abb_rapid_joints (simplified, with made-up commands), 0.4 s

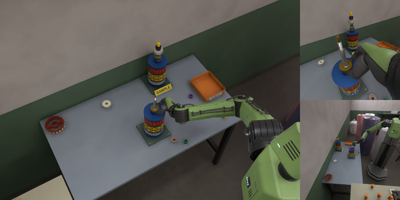R joints -12 51 106 -76 134, 441 -519 234, 61 -11 -79, -20 -98 -2, 15, tips 9 27 123, 15 69 124, 6 45 62, -10 43 55. Torso joints 803. Base. Camera 465 398 1590, 1 -58 -81, -100 -4 2
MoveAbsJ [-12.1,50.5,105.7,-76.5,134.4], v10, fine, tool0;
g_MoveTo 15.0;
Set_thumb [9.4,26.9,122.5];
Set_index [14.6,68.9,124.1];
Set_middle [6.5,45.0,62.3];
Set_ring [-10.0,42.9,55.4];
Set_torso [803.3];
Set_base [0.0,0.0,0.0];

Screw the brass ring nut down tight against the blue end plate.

MoveAbsJ [-11.2,49.9,104.8,-76.0,133.5], v10, fine, tool0;
g_MoveTo 0.0;
Set_thumb [11.4,38.1,119.5];
Set_index [17.0,57.0,121.3];
Set_middle [6.5,44.2,62.9];
Set_ring [-9.9,42.5,55.8];
Set_base [-0.1,0.0,0.0];
